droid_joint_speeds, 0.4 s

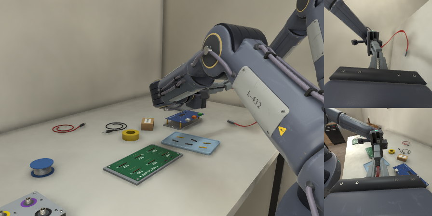R joints 41 22 -21 91 56 101 44, 389 -405 966, 46 85 -27, 88 -48 -1, 13. L joints -47 79 -21 51 100 82 -26, 403 -377 964, -48 -88 0, 0 0 -100, 4. Torso joints 407. Base. Camera 181 470 1131, 43 -86 -27, -89 -46 3

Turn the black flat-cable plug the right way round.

[0.00, 0.00, 0.00, 0.00, 0.00, 0.00, -0.01, 0.73, 0.01, 0.00, 0.03, 0.00, -0.02, -0.01, 0.31, 1.00, 0.000, 0.000, 0.000, 0.000]
